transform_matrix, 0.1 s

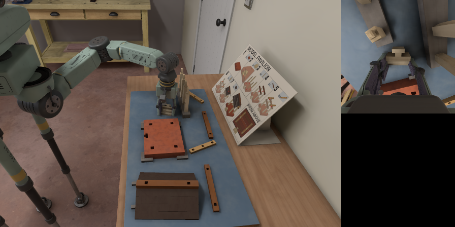R 700 81 37, 1 0 -100, 95 -31 1, 49. Base. Camera 614 -676 670, 11 76 -65, 99 -11 3
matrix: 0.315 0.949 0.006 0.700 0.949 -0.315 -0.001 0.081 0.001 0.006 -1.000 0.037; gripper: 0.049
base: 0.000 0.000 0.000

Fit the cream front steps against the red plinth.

matrix: 0.323 0.946 0.006 0.699 0.946 -0.323 -0.001 0.080 0.001 0.006 -1.000 0.041; gripper: 0.034
